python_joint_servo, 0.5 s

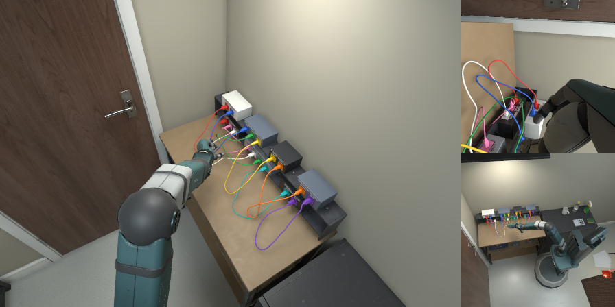R joints 41 32 103 -20 -60, 566 -461 215, 11 -78 -62, 99 6 11, 17, tips 15 24 125, 15 69 125, 6 43 75. Torso joints 619. Base. Camera -18 -142 977, 54 -35 -76, -52 -86 3
arm.servo_j([0.708, 0.560, 1.805, -0.351, -1.039])
arm.gripper.move(0.017)
arm.move_thumb(0.015, 0.024, 0.125)
arm.move_index(0.015, 0.069, 0.125)
arm.move_middle(0.006, 0.043, 0.075)
torso.move(0.619)
base.move(0.000, 0.000, 0.000)

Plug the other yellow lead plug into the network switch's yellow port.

arm.servo_j([0.699, 0.552, 1.819, -0.349, -1.035])
base.move(0.000, 0.000, -0.001)
